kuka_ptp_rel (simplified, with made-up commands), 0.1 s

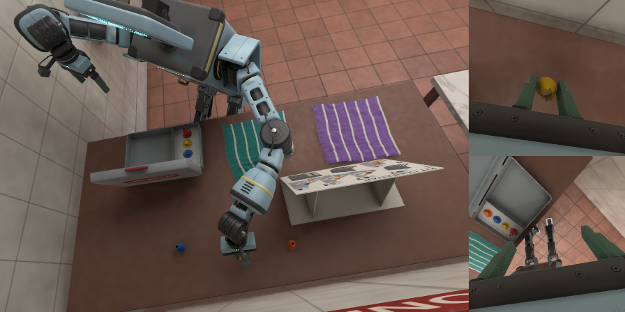R joints 162 36 -88 101 -51 108 -109, 402 -158 1178, 0 0 -100, 0 -100 0, 110. L joints 124 53 -102 60 82 -68 45, 663 538 858, 28 20 -94, 58 -82 0, 33. Torso joints 354. Base. Camera 681 638 1816, -33 -29 -90, -46 88 -11

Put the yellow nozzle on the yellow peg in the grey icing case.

R: PTP_REL {A1 0.04, A2 0.04, A3 0.03, A4 0.08, A5 0.04, A6 0.00, A7 0.05}
L: PTP_REL {A1 1.78, A2 2.17, A3 0.36, A4 4.89, A5 -1.00, A6 -2.25, A7 2.36}
L: GRIP(29.8)
